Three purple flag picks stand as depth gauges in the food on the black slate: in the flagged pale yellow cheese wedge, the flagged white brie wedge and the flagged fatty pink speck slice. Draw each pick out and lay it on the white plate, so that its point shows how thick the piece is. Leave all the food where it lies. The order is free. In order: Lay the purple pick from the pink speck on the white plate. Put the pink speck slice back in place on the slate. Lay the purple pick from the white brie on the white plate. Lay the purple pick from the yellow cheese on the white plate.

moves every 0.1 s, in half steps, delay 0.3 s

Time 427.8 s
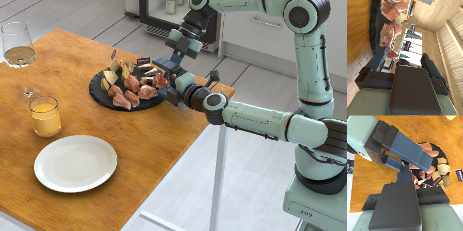C540 R497703533457579455410464523001e582640517 L491701535433508574487401499094e597690457

hold
hold
hold
L501500502502500499500
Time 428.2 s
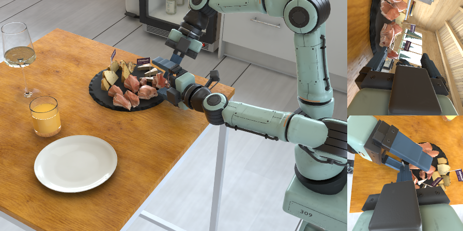C540 R497703533457579455410464523001e582640517 L491701535433508574487401499094e597690457

L504500502
R498502501 L505502503502500496500
L507502505503500495500
R498504501 L507504505503500495500
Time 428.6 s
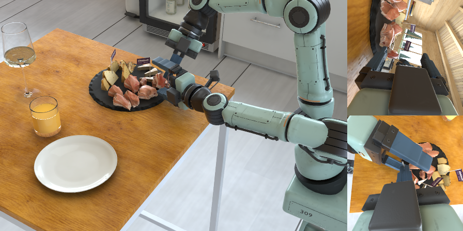C540 R497703533457579455410464523001e582640517 L491701535433508574487401499094e597690457

L508504506505500496500
R500504503 L507504505505500496500
L508504506505500496500
L508502506
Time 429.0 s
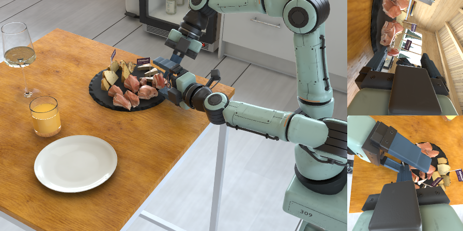C540 R497703533457579455410464523001e582640517 L492702536433509574484401497094e597690456

R500502503 L507502505502498496500
hold
L503500500502500499500
hold
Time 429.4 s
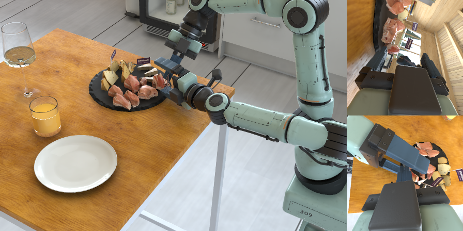C540 R497704533457579455410464523001e581640517 L493702537433508574482402495094e597690455

hold
hold
hold
hold
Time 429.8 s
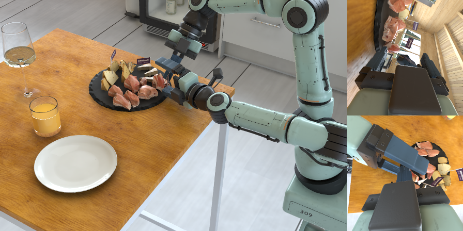C540 R497704534457579455410464523001e581640517 L494702537433508574482402494094e597690454

hold
hold
hold
hold
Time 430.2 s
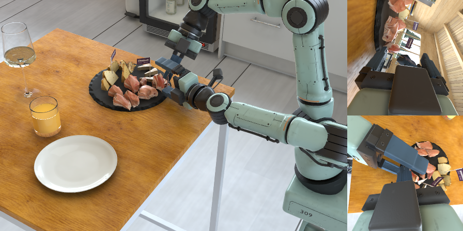C540 R497704534457579455410464523001e581640517 L494702537433508574482402494094e597690454

hold
hold
hold
hold
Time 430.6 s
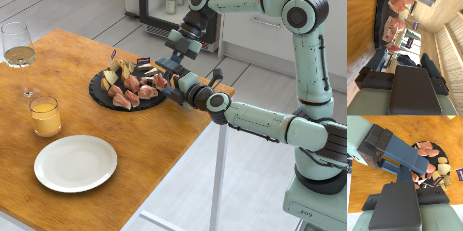C540 R497704534457579455410464523001e581640517 L494702537433508574482402494094e597690454

hold
hold
hold
R500498497 L504498492
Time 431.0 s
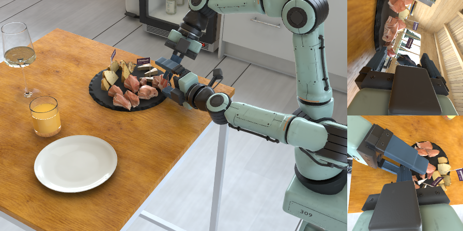C540 R497704534457579455410464523001e581640517 L494702537433508574482402494094e597690454

R500496497 L510494481
R500492497 L522488455
R497482497 L537480432
R491462486500502500500 L547476406499498498500
